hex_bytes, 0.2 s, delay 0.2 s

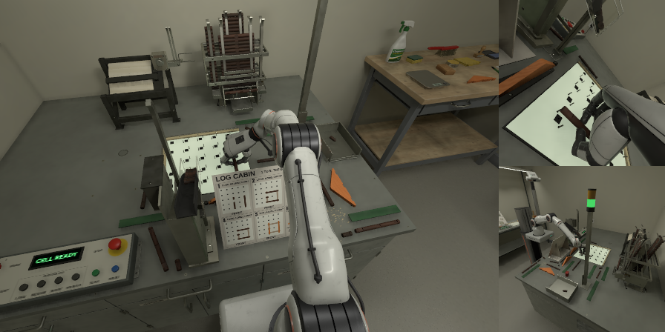R -70 810 767, -12 97 20, -97 -7 -22, 2, tips 25 50 154, 26 82 157, 9 64 89, -15 61 79, -31 59 72. Base. Head -12 47. Camera 1641, 0 73 68, 100 0 0

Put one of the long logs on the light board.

81C7EF86E7F37FD80DFFF800800800800800800800800800800800800800800800800800800800800
